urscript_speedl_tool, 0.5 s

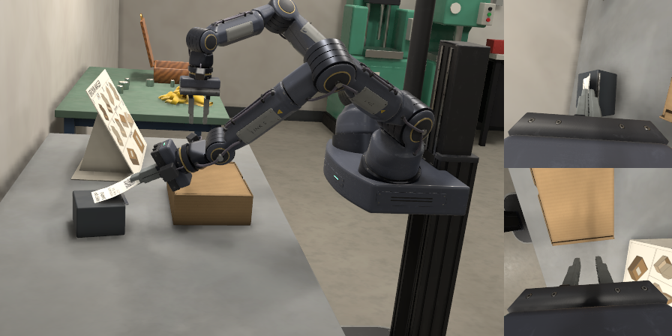R -124 391 1764, 1 100 0, -99 1 -16, 28. L -239 472 1426, -87 47 13, 48 86 17, 0. Base. Camera 1392, 2 28 96, 100 -8 0

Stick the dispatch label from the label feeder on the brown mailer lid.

speedl(in_tool([0.000, 0.000, 0.000, 0.00, 0.00, 0.00]), a=5) # right
rq_move(189) # right
speedl(in_tool([0.111, -0.026, -0.146, 0.04, 0.07, 0.06]), a=5) # left
rq_move(255) # left
set_base([0.000, 0.000, 0.000])
